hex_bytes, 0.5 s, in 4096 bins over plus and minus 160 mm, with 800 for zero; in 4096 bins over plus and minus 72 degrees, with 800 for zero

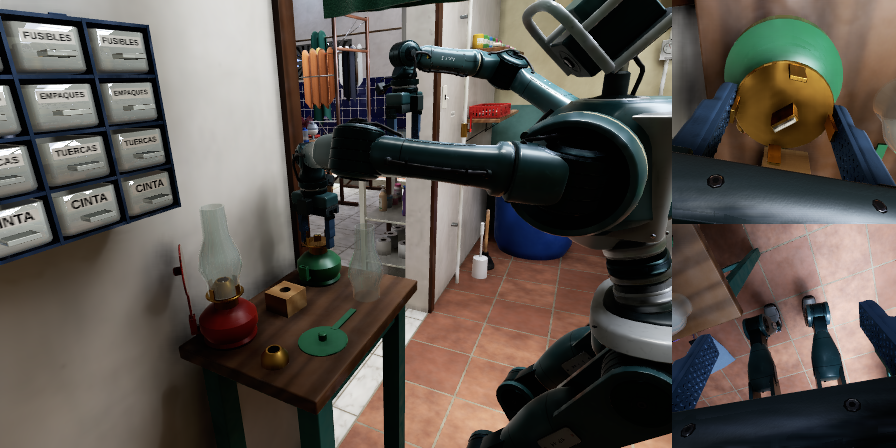R 171 141 1071, 0 100 0, 61 0 79, 110. L -64 354 936, 0 100 0, 78 0 -63, 71. Base. Camera 459, -2 32 95, 100 5 0

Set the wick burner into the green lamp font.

8008008008008008000008067FE8017F7801A652A6800800800
